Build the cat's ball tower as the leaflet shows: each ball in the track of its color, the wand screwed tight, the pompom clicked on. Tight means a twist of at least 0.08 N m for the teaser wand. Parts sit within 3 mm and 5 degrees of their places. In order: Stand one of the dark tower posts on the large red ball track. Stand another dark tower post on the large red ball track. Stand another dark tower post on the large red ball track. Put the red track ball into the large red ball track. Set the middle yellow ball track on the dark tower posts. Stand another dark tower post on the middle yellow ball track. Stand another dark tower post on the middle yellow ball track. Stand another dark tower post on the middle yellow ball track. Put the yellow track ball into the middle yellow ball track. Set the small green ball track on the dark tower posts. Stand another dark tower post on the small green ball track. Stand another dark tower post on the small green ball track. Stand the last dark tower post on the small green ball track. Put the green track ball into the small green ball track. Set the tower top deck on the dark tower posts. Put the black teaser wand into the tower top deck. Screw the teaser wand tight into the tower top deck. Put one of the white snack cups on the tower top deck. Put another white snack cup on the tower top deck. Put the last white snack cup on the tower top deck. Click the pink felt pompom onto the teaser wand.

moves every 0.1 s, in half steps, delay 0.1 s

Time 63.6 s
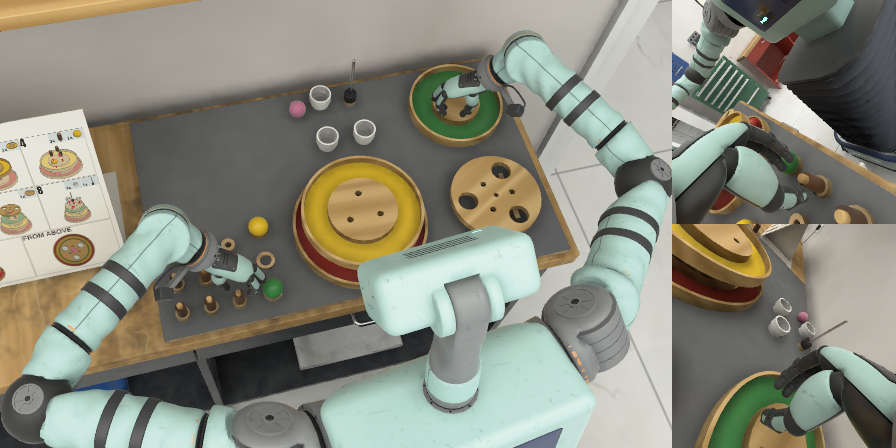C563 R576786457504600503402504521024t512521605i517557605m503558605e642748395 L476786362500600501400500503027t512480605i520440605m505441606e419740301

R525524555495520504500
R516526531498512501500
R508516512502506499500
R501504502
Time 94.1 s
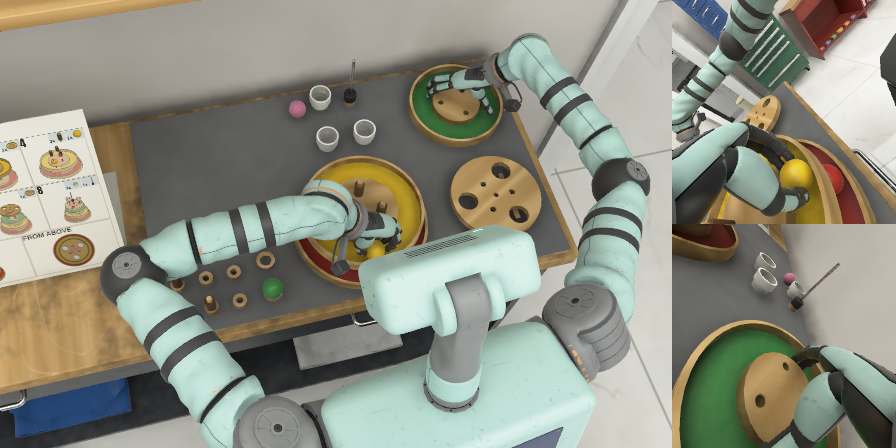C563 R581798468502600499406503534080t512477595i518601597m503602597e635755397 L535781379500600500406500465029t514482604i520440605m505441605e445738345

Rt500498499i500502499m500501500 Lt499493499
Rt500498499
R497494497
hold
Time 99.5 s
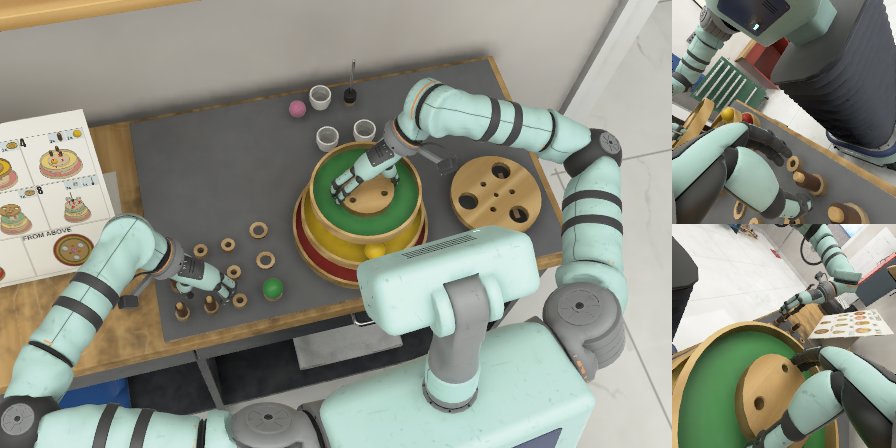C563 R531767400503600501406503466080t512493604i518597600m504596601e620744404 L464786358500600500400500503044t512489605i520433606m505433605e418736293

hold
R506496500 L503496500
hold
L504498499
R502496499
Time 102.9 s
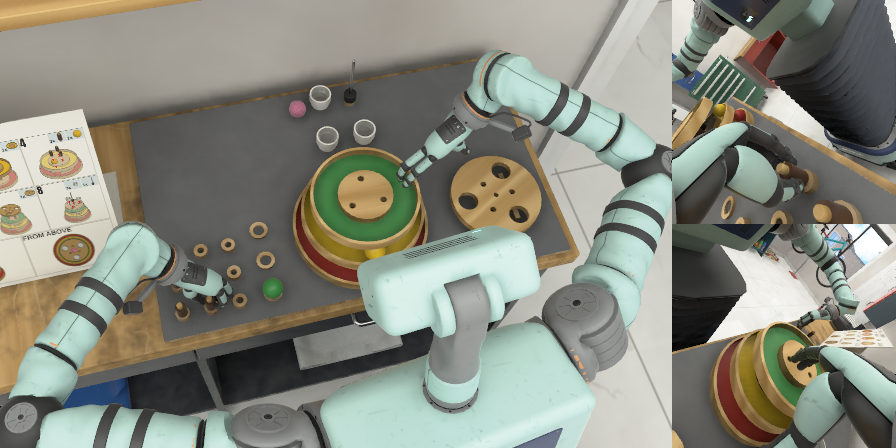C563 R562763410500600501414500449080t513476596i518603595m503603597e644741394 L464792359500600500400500503011t513472604i520448605m505450605e418739294

R584548525499482498500 L526450512
R575562523499482498500 L541444523
R564566519499484498500 L553440531
R554564517500486497500 L561436535
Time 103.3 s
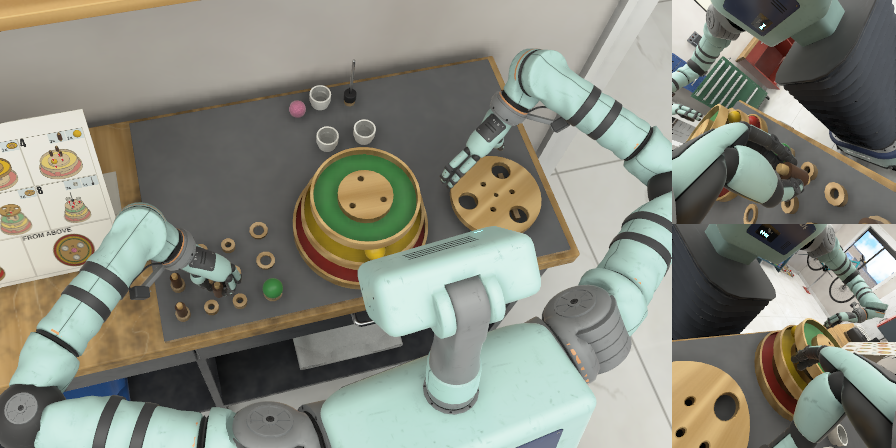C563 R580773416499600500422499438080t513476595i518603595m503603597e652743388 L470781362500600500400500503011t513472604i520448605m505450605e419735298

R540558510502488499500 L566434538
R525548505500492500500 L568434537
R513532502 L572440539499500498500
R504512499502498499500 L573448543
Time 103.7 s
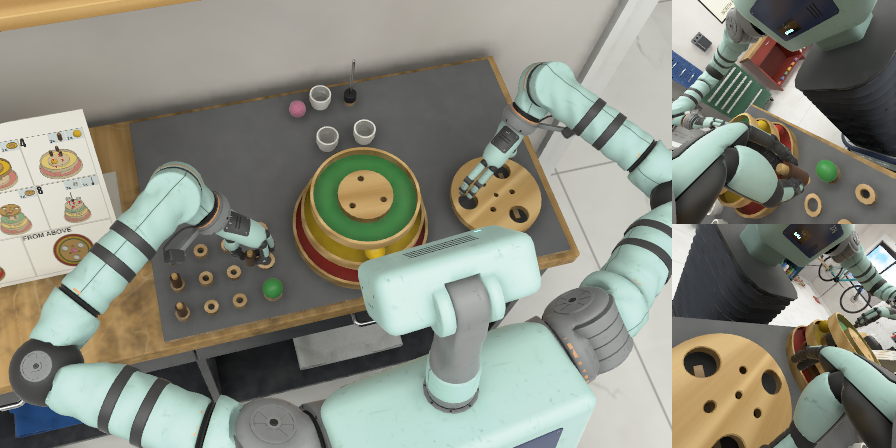C563 R589787419499600500428499431080t513476595i518603595m503603597e655748385 L484767370499600500400499503011t513472604i520448605m505450605e423733313

L577456545
L581468546e549486579
L584478547e555488577
L584488549e559496573
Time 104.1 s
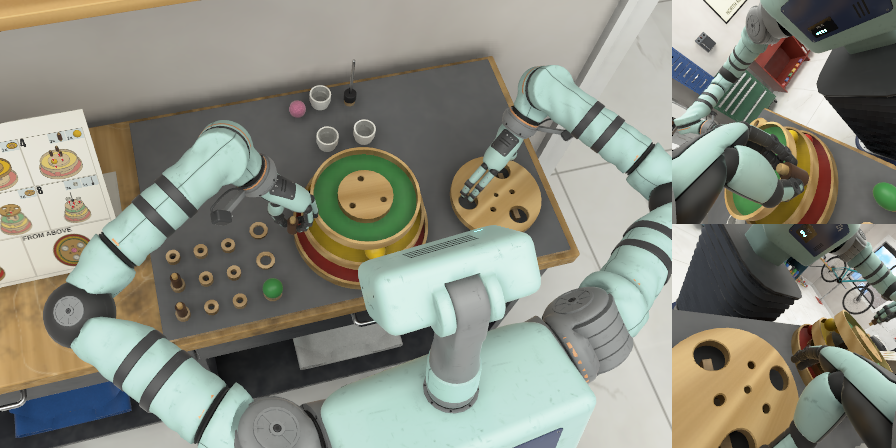C563 R590789420500600500428500430080t513476595i518603595m503603597e655749385 L501758381500600498400500504011t513472604i520448605m505450605e432729331

L579496546e560500565
L571502540t501493498i499505498
L554508530
L534518518
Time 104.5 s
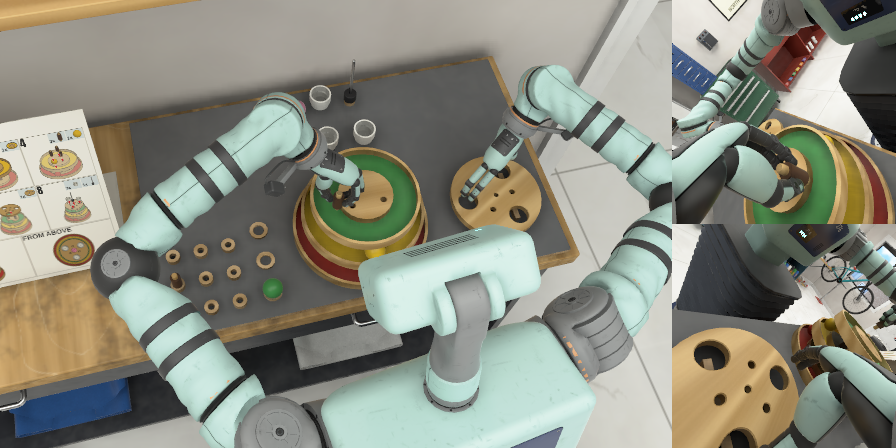C563 R590789420500600500428500430080t513476595i518603595m503603597e655749385 L519757391499600498400499504011t513472604i520448605m505450605e446728346

L518518509
hold
hold
hold
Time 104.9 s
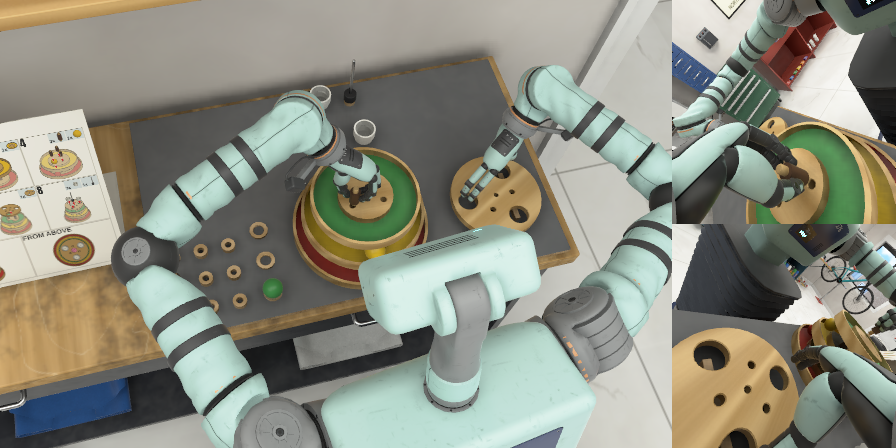C563 R590789420499600500428500430080t513476595i518603595m503603597e655749385 L524760394500600499400500503011t513473604i520448605m505450605e450730349

hold
hold
R497496497 L496498498
R496496495
hold
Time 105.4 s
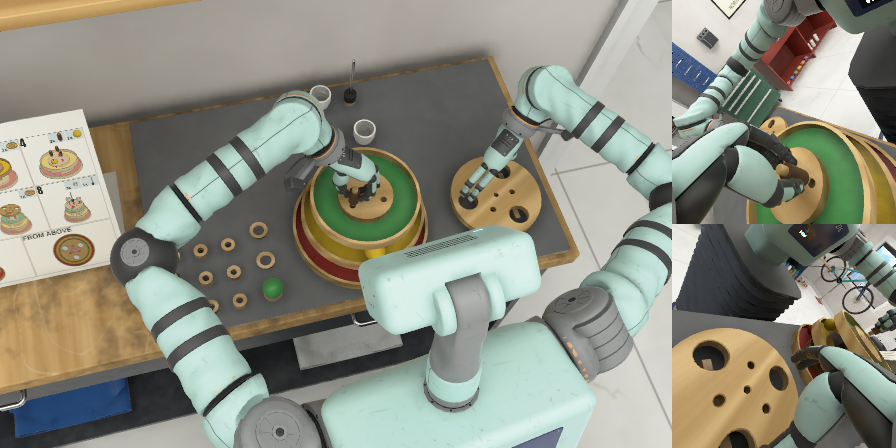C563 R590789419499600500428500430080t513476595i518603595m503603597e655749385 L524760395500600499400500503011t513473604i520448605m505450605e449730349

hold
hold
Rt500505503i500496503m500495504 L500502497503500500500
Rt500511507i500490507m500489507 L500508497506500500500
Rt500511507i500489508m500488508 L497512497
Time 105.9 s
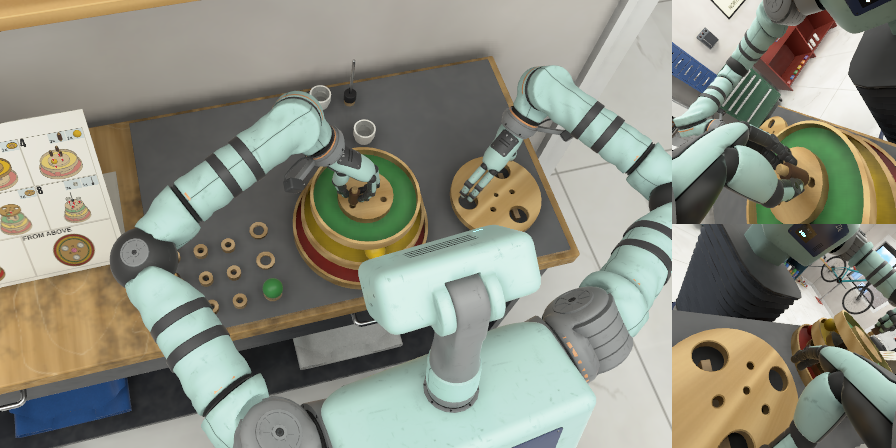C563 R590789419499600500428500430080t513477596i518602596m503602597e655749385 L524761395500600500400500503011t513473604i520448605m505450605e449730349

Ri500488506m500488505 L497512497
Rt500507502i500493503m500495502 L500512497
Rt500507502i500495502m500495501 L500512497
Rm500496500
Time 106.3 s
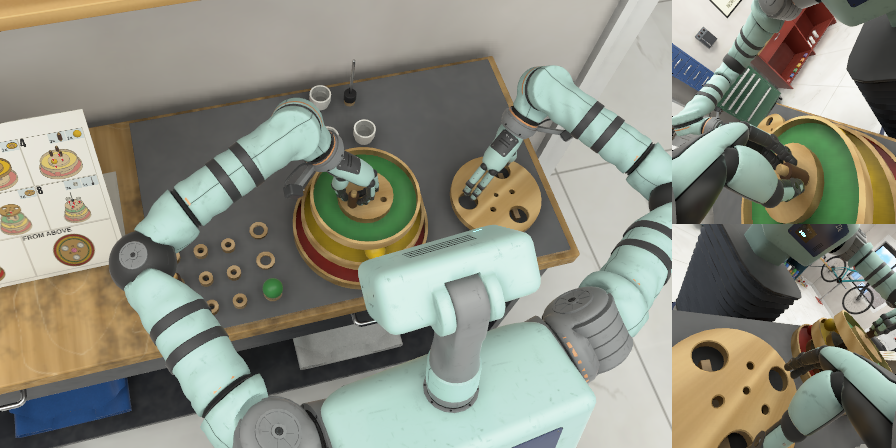C563 R590789419499600500428500430080t513488603i518589604m503589605e655749385 L524764395500600502400500503011t513473604i520448605m505450605e449732349

Rt500501501
Ri500497501
Rt500501500
Lt501494499i499503500m500503499
Lt500498500i500501500m500501500
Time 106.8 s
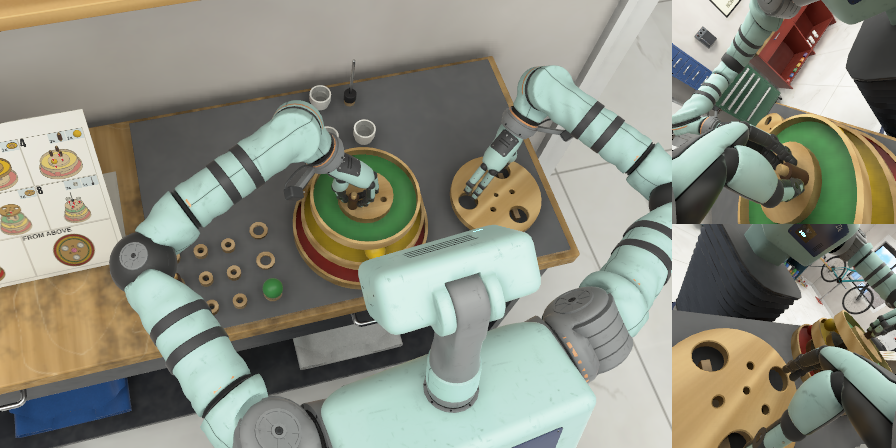C563 R590789419499600500428500430080t513492604i518586605m504585605e655749385 L524765395500600501400500503011t513473604i520448605m505450605e448733348

L499494498t500501500i500499500m500499500
Lt500501500m500499500
L499492496t500502500i500498500m500498500
L499478496t500502500i500497500m500497500
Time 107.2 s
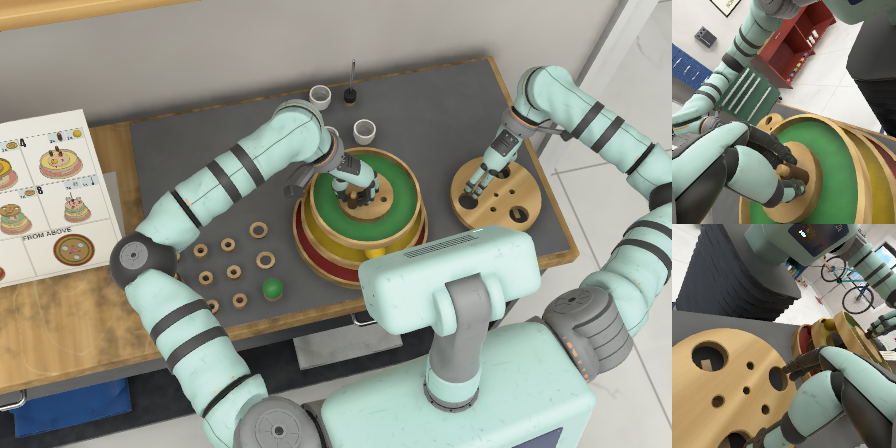C563 R590789419499600500428500430078t513494604i518585606m504585605e655749385 L524765395500600501400500503014t513474605i520447605m505449605e449733349

L497464497t500506500i500494500m500492500
L489454493
L477450488i500497500
L452458480
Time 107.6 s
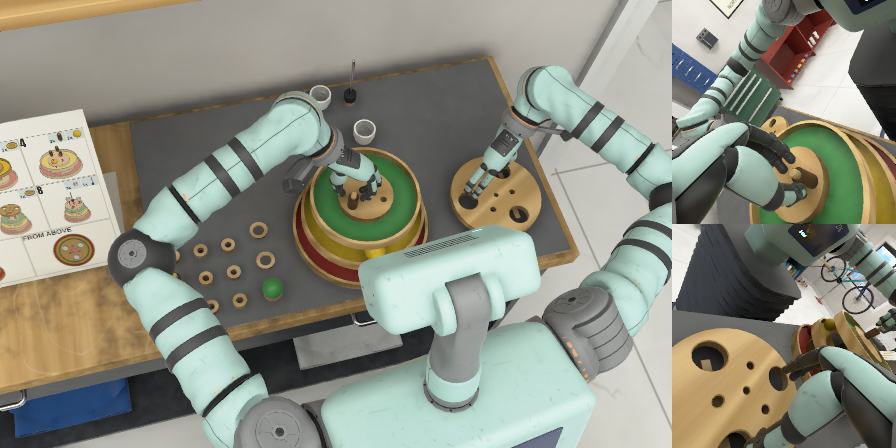C563 R590789419499600500428500430078t513494604i518585606m504585605e655749385 L523758394500600502400500503024t513479605i520442605m505442606e448729348

L427470473
L410482469
L405490465497500500500
L404496464e451498439
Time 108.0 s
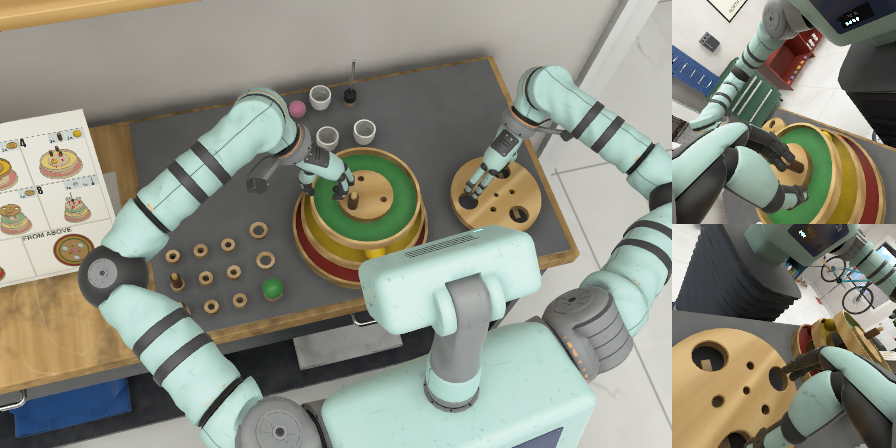C563 R590789419499600500428500430078t513494604i518585606m504585605e655749385 L509752389500600502400500503027t513480605i520441605m505441606e439726339

L404502464
L404512464
L405522465
L409534467
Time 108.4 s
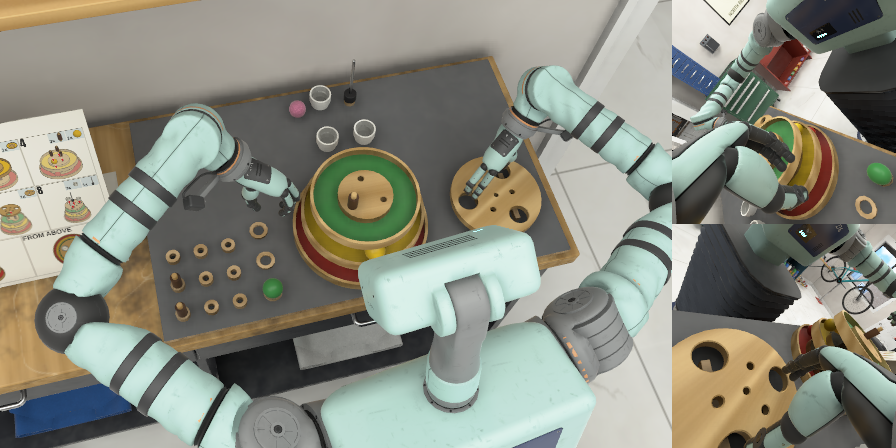C563 R590789419499600500428500430078t513494604i518585606m504585605e655749385 L488753382500600501400500503027t513480605i520441605m505441606e428727324

L413544469
L419554472
L427562473
L430564473
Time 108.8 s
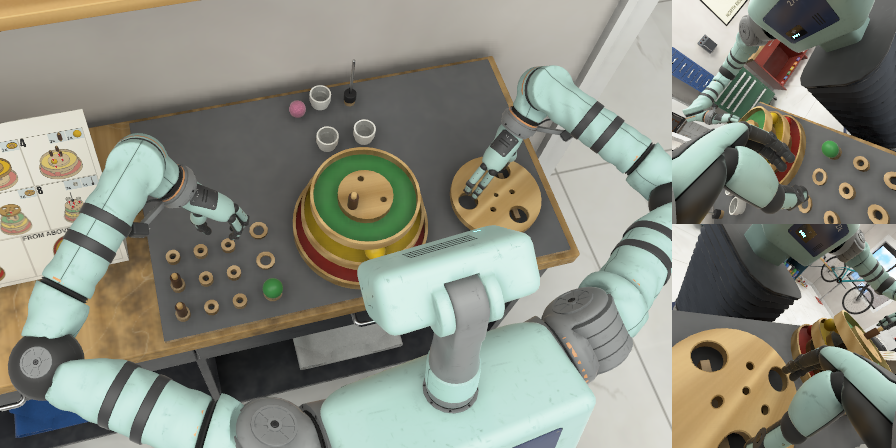C563 R590789419499600500428500430078t513494604i518585606m504585605e655749385 L468762376501600501400501503027t513480605i520441605m505441606e422731311

L434566475498500501500
L441562477e494516474
L449554480e496512483
L467546486
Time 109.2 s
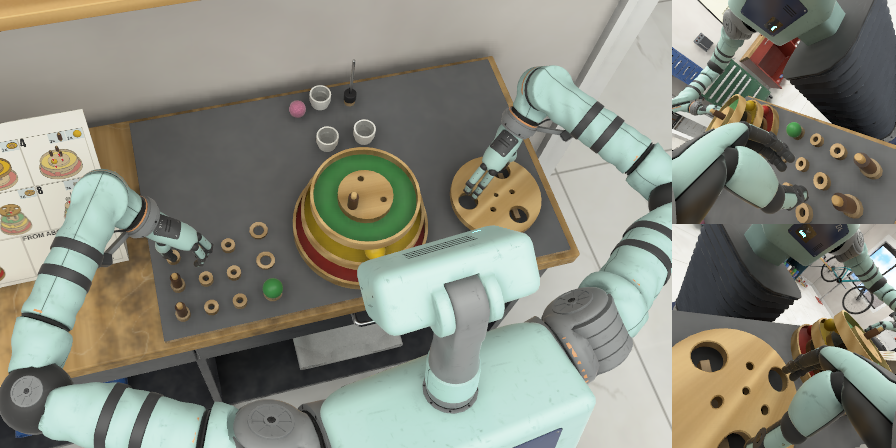C563 R589789419499600500428500430078t513494604i518585606m504585605e655749385 L454777370501600500400501503027t513480605i520441605m505441606e420735302

L482538491498500501500
L492520496
hold
hold
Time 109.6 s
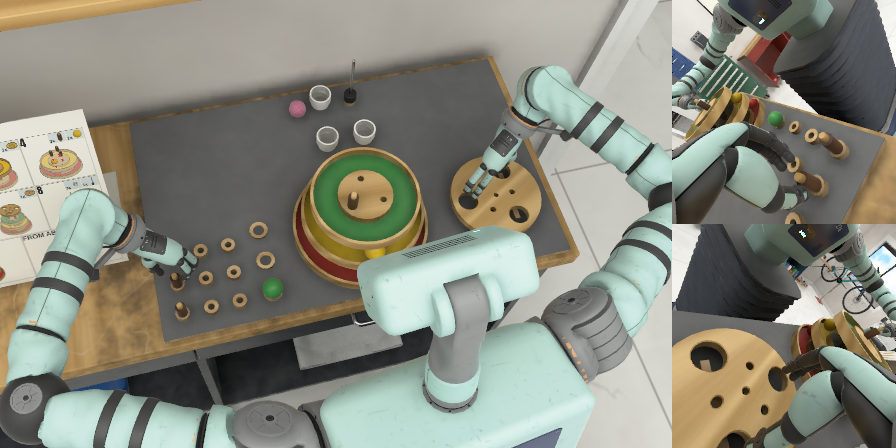C563 R589789419500600500428500430078t513494604i518585606m504585605e655749385 L448786369501600500400501503027t513480605i520441605m505441606e419738300

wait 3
L502498499
hold
L503496497
hold
hold
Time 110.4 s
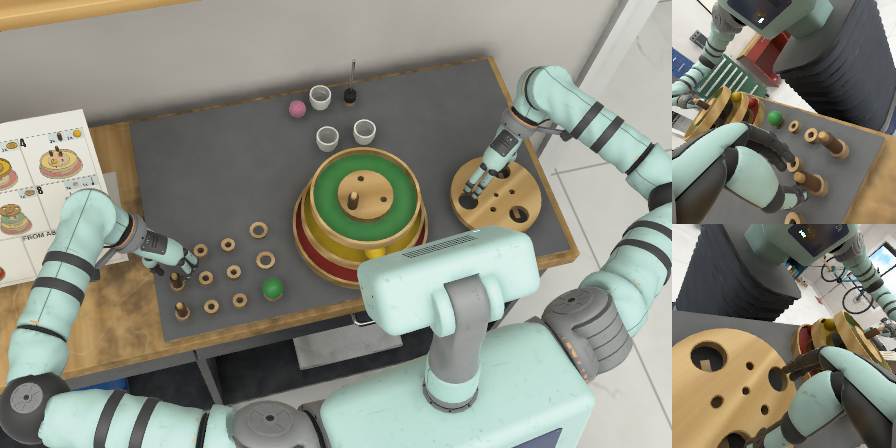C563 R589789419500600500428500430078t513494604i518585606m504585605e655749385 L449786369500600500400500503027t513480605i520441605m505441606e419738300

L500512500t500495500i500502500m500503500
L500528500t500493500i500504500m500506500
L500532497i500504500
L500528497t500494500i500504501m500506500
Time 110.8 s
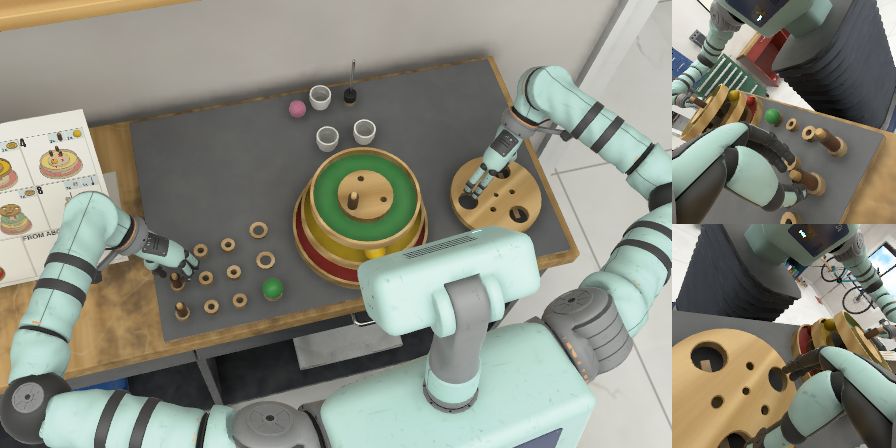C563 R590789419500600500428500430078t513494604i518585606m504585605e655749385 L449789369500600499400500503022t513477605i520442605m505443606e419740301

L500514497t500495500i500504500m500506500
L500502497t500495500i500505500m500506500
Lt500500499i499507499m500501499
Lt500495498i499503499m500502498
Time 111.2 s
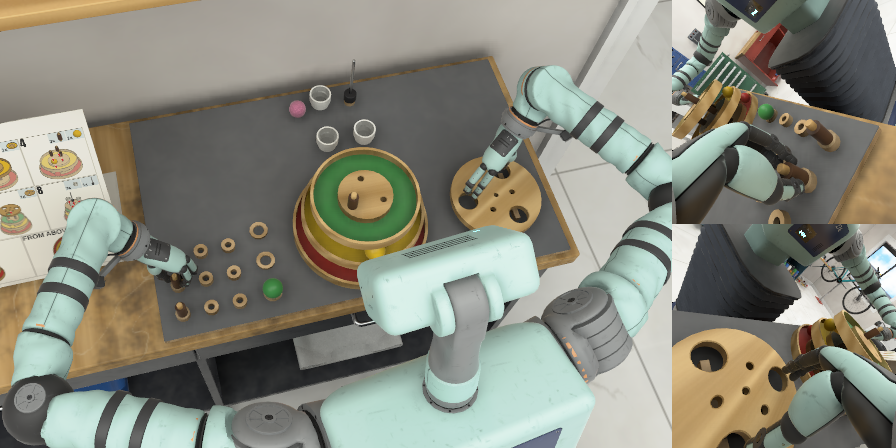C563 R589789419500600500428500430078t513494604i518585606m504585605e655749385 L449793369500600500400500503012t513473605i521447606m505449606e419742301

Lt501490497i499503499m500504498
Lt501491498i499501499m500502499
L502498499i499502499
L502496499t500494498i499503499m500503499
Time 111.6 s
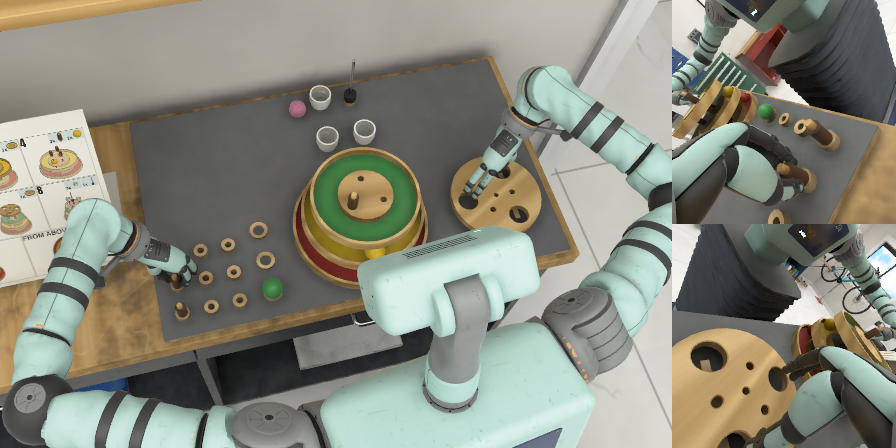C563 R589789419500600500428500430078t513494604i518585606m504585605e655749385 L449793369500600500400500503011t513472605i520447606m505449605e419742301

L502484499
L502472499
L510462502
L522454507
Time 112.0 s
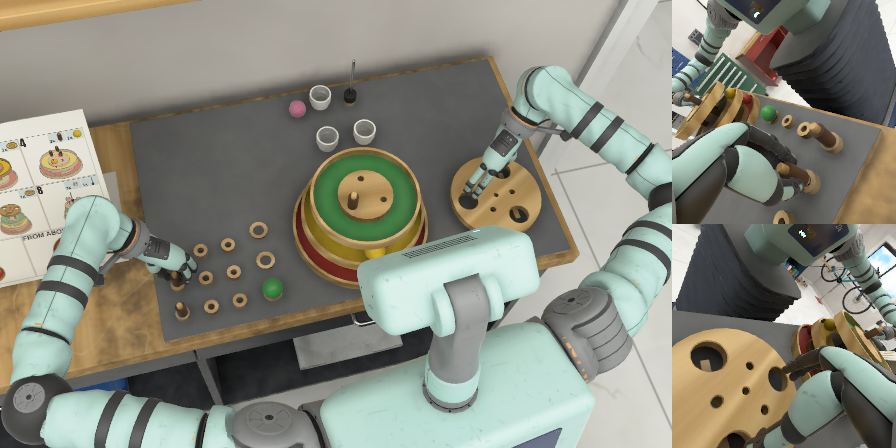C563 R589789419500600500428500430078t513494604i518585606m504585605e655749385 L449791369500600500400500503012t513472604i520447605m505449605e419741301

L541448518
L560444528
L571442534
L577440535
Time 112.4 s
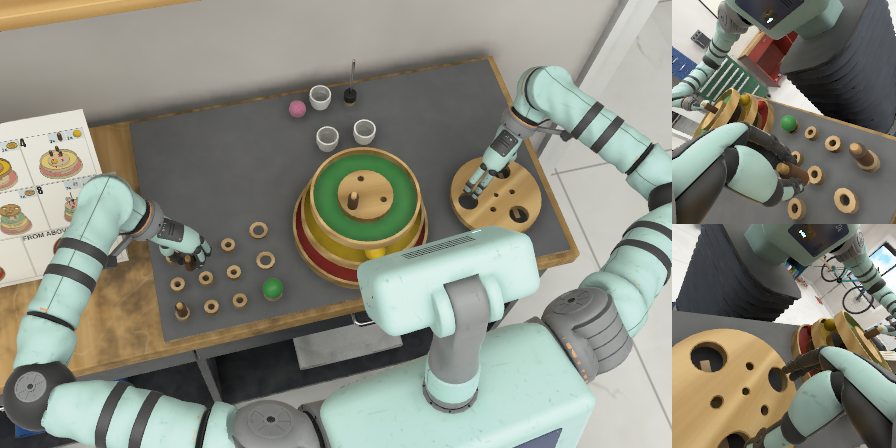C563 R589789419500600500428500430078t513494604i518585606m504585605e655749385 L457780373500600500400500503012t513472604i520447605m505449605e420738306

L579438535
L581440536e527478566
L582444538t500493498i500504499
L585450541t500492498
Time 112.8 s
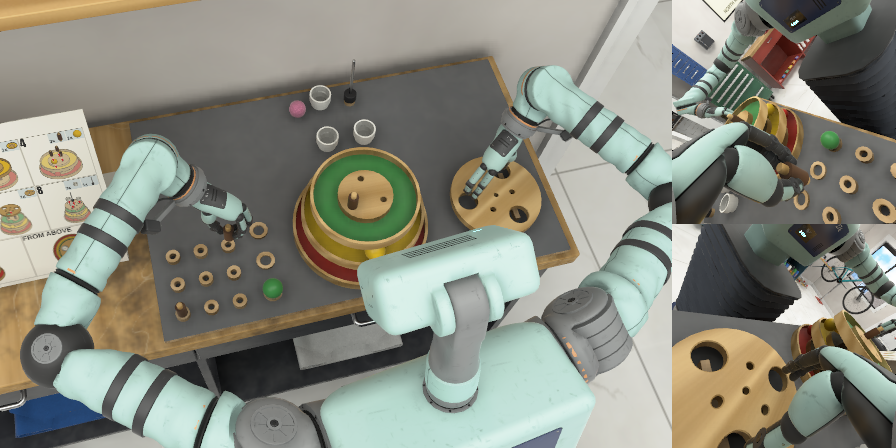C563 R590789419500600500428500430078t513494604i518585606m504585605e655749385 L475767382500600499400500503011t513472604i520447605m505449605e425734319

L587460541t501491498i499505499m500504499
L590468541m500504498
L592478543
L594486543
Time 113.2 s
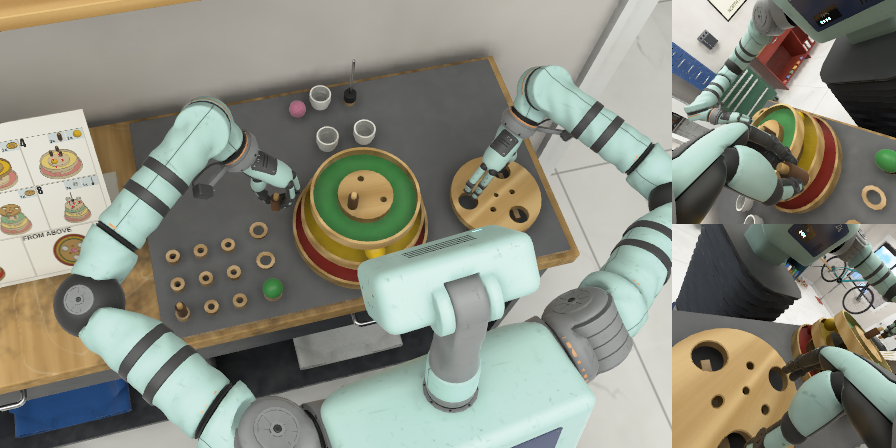C563 R590789419500600500428500430078t513494604i518585606m504585605e655749385 L494758391499600499400500503011t513472605i520447606m505449606e435730335

L594494543502500499500
L592498543e573494559
L583500539
L571504531
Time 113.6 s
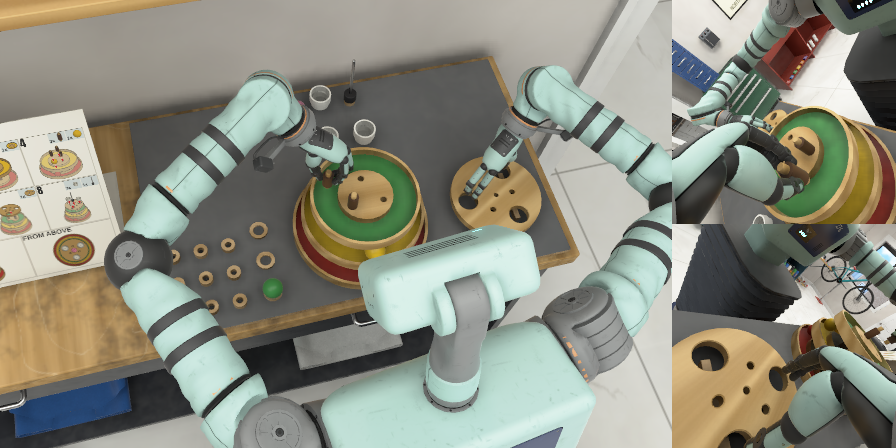C563 R590789419500600500428500430078t513494604i518585606m504585605e655749385 L516757402500600498400500504011t513472605i520447606m505449605e450728349

L551514523
L529520515
L510514505
L502502499t500493498m500503499
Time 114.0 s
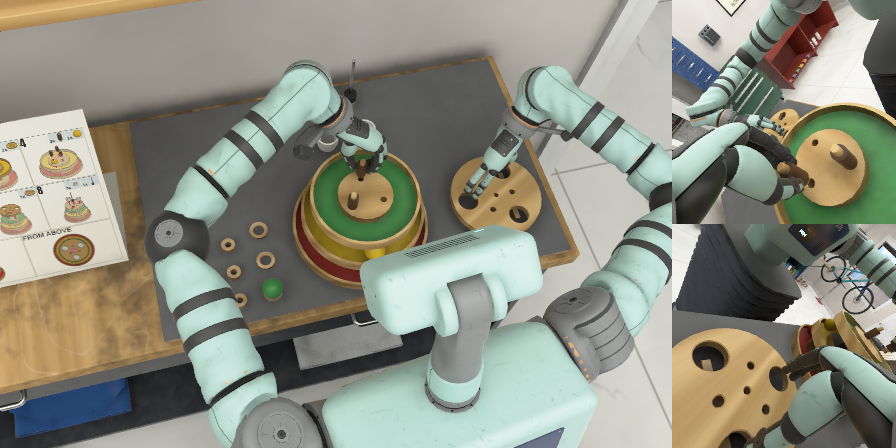C563 R590789419499600500428500430078t513494604i518585606m504585605e655749385 L528760408500600499400500504011t513472605i520447606m505449605e460729355

Lt500494498i500504499
hold
hold
hold
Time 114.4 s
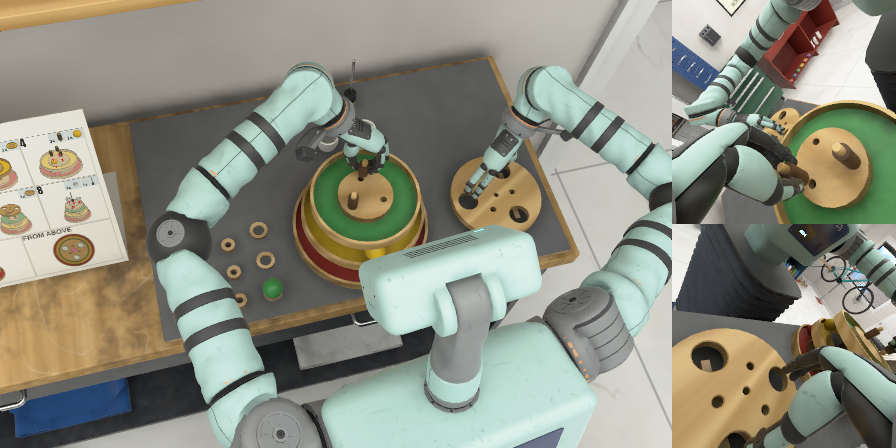C563 R590789419499600500428500430078t513494604i518585606m504585605e655749385 L528760408500600499400500503011t513472605i520447606m505449605e461730356

L496498495
L496498495
hold
hold
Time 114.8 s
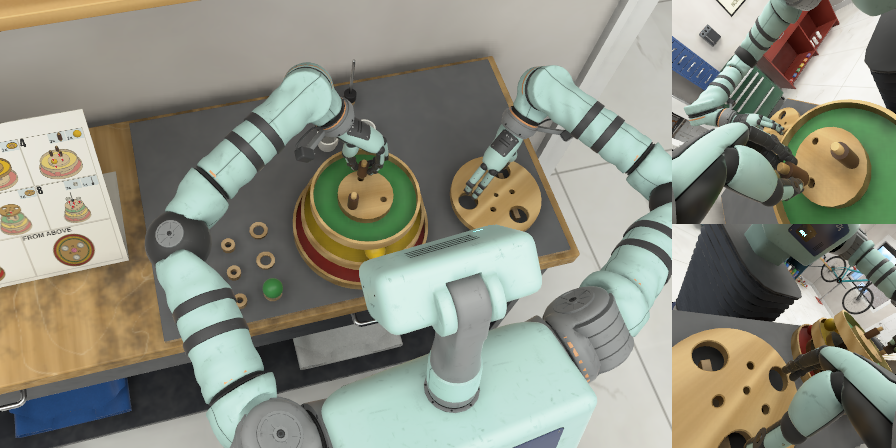C563 R590789419499600500428500430078t513494604i518585606m504585605e655749385 L528761408500600499400500503011t513472605i521447606m505449605e460730355

L497502500497500497500
L496508501495500494500
L497510500496500495500
L497512497
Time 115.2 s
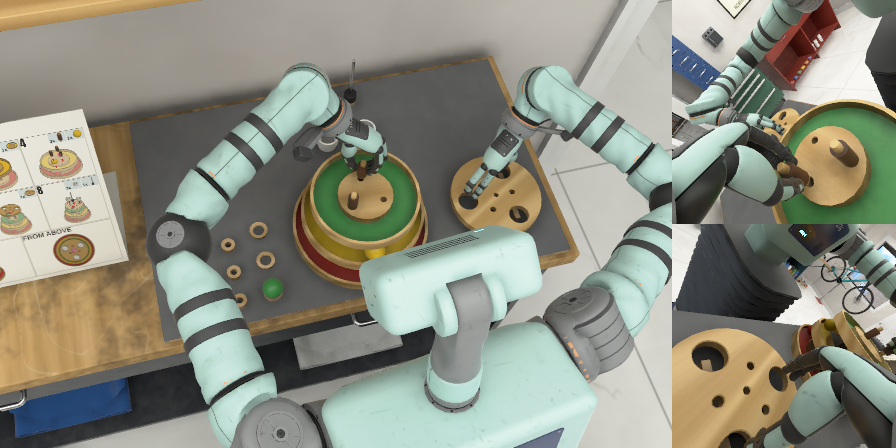C563 R590789419499600500428500430078t513494604i518585606m504585605e655749385 L528762408502600497400502503011t513472604i521447606m505449605e460731356

L499512496
L499510496
hold
L500500497
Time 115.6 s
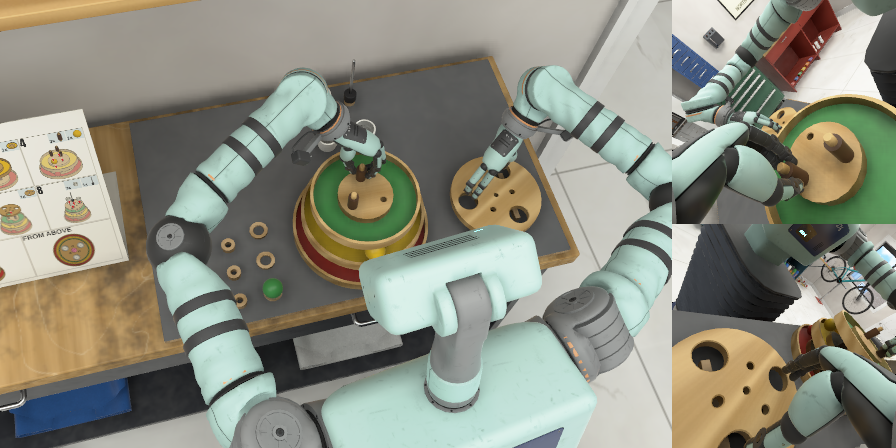C563 R590789419499600500428500430078t513494604i518585606m504585605e655749385 L528765408503600497400503503011t513472604i521447606m505449605e460733356

hold
hold
L497496497t500495499i499503499m500502499
Lt500498500i500501500m500501500
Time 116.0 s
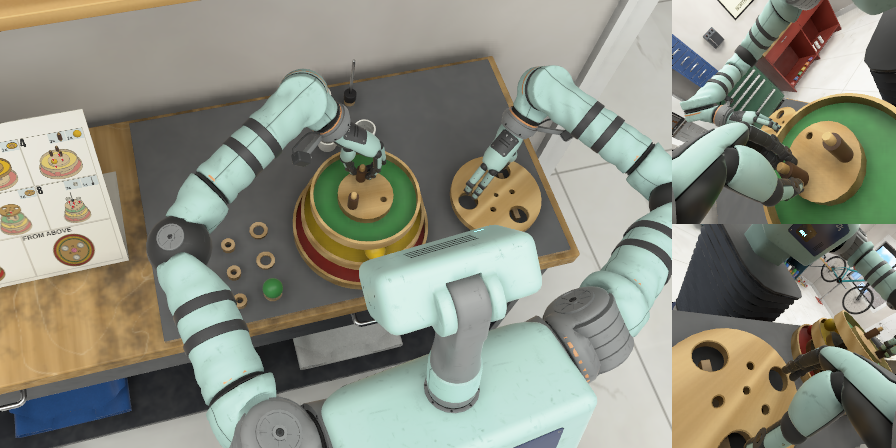C563 R590789419499600500428500430078t513494604i518585606m504585605e655749385 L528765408503600497400503503011t513472604i521447606m505449605e460734356

L500494497t500501500i500499500m500499500
L500490497t500501500i500498500
L499478496t500502500i500498500m500498500
L496464495t500502500i500497500m500497500
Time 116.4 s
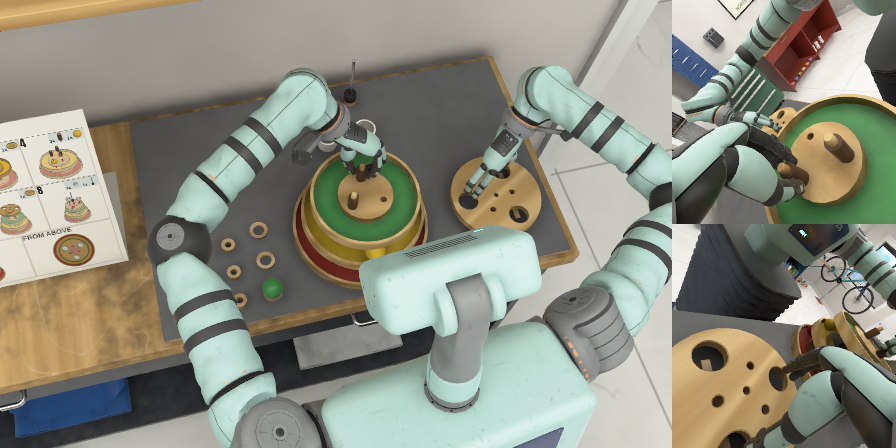C563 R590789419499600500428500430078t513494604i518585606m504585605e655749385 L528764408503600497400503503014t513473605i521446606m505448606e460733356

L489454491t500506500i500495500m500494500
L479452481t500507500m500493500
L456458467m500495500
L434468453
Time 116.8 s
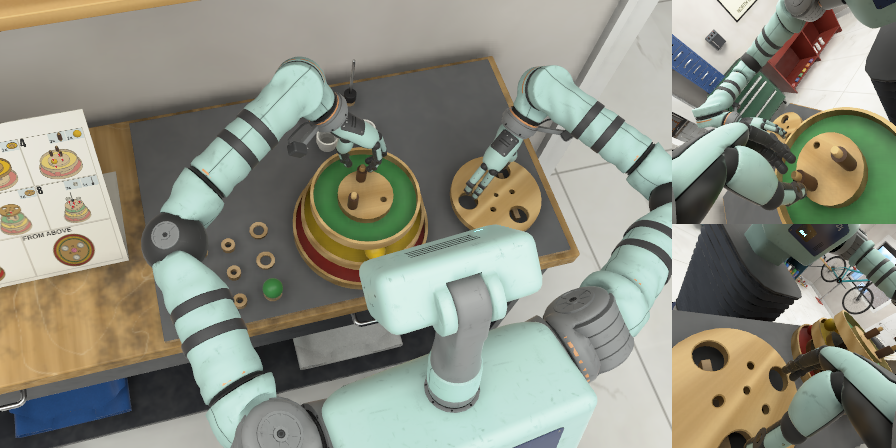C563 R590789419499600500428500430078t513494604i518585606m504585605e655749385 L525756406503600497400503503024t513478605i521441606m505443605e458728354

L422480445501500502500i499500500e433490452
L418488441e431494443
L417494439e434500438
L415498441
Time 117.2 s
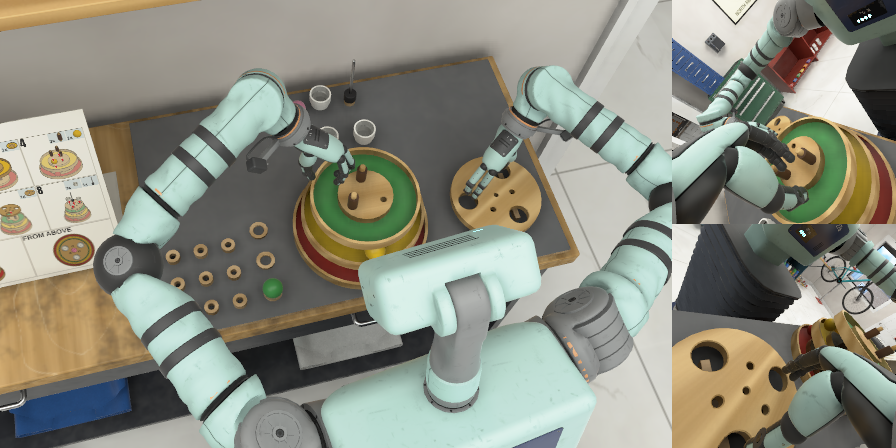C563 R590789419499600500428500430078t513494604i518585606m504585605e655749385 L510751396502600498400502503028t513481605i520440606m505440606e443726343

L414502439
L416508438498500501500
L418518441
L420526442500502503500
